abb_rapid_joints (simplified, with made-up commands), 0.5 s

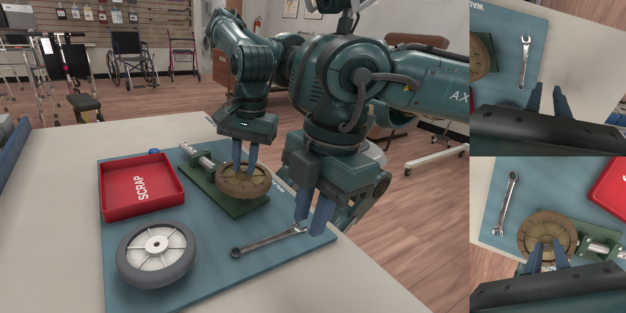R joints 110 -14 -104 68 -65 80 38, 410 153 107, 0 0 -100, 65 -76 0, 22. L joints 111 71 -100 106 99 -97 35, 418 358 135, 0 0 -100, 0 100 0, 22. Torso joints 265. Base. Camera 649 541 382, -42 -76 -48, -89 46 5
T_ROB_R: MoveAbsJ [110.0,-14.5,-104.3,68.1,-64.6,80.4,37.5], v10, fine, tool0;
T_ROB_R: g_MoveTo 21.9;
T_ROB_L: MoveAbsJ [111.0,70.6,-100.1,106.1,99.5,-97.3,35.4], v10, fine, tool0;
T_ROB_L: g_MoveTo 22.3;
Set_torso [265.2];
Set_base [0.0,0.0,0.0];

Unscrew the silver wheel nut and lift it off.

T_ROB_R: MoveAbsJ [114.5,-16.0,-110.1,67.7,-57.0,76.4,97.2], v50, fine, tool0;
Set_base [0.1,-0.1,0.0];
